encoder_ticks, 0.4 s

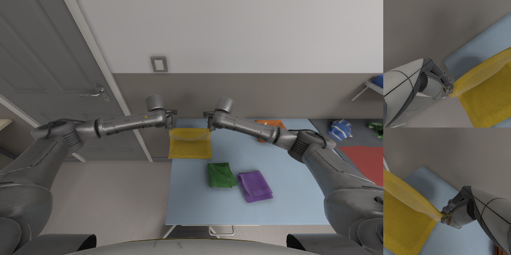R joints 50 39 -61 100 41 -76 66, 661 -119 898, -22 6 -97, 97 6 -22, 0, tips 17 43 135, 27 56 136, 6 46 133, -12 51 131. L joints 56 44 -69 103 45 -71 72, 660 129 912, -22 -6 -97, -98 5 22, 0, tips 18 -48 134, 25 -57 135, 7 -56 135, -11 -51 131. Torso joints 801. Base. Head 0 48. Camera 138 0 1498, 67 0 -75, 0 -100 0
2614,2492,1352,3190,2518,1189,2799,0,17,43,135,27,56,136,6,46,133,-12,51,131,2680,2553,1264,3221,2563,1242,2864,0,18,-48,134,25,-57,135,7,-56,135,-11,-51,131,801,0,0,2048,2047,2594

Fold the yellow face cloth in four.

2519,2519,1316,3292,2293,1233,2900,0,19,64,126,22,42,130,6,45,132,-12,51,131,2577,2575,1242,3321,2317,1260,2967,0,20,-66,126,22,-45,131,6,-50,133,-11,-52,131,801,0,0,2048,2048,2594
